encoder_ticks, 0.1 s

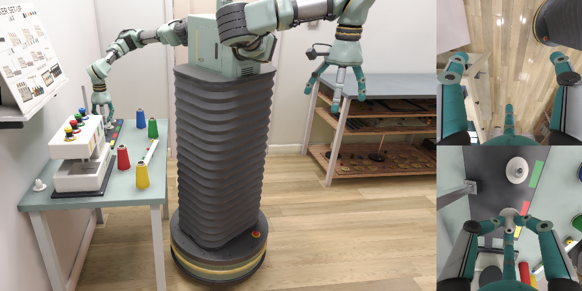R joints 54 73 -79 105 97 -81 -69, 390 -436 95, 2 2 -100, -58 82 1, 17, tips 0 -17 146, 15 8 146, -13 7 147. L joints 107 24 65 110 24 127 86, 163 586 443, 0 0 -100, 0 -100 0, 142, tips 0 82 147, 71 -41 147, -71 -41 147. Torso joints 404. Base. Camera 930 957 698, -61 -65 -46, -74 67 3
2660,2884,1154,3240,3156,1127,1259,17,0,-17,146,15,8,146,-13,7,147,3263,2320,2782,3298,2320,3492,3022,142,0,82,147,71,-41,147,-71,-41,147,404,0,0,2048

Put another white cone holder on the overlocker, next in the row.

2630,2864,1149,3210,3123,1168,1241,1,0,-9,143,6,3,142,-4,1,142,3263,2320,2782,3298,2320,3492,3022,142,0,82,147,71,-41,147,-71,-41,147,404,0,0,2048
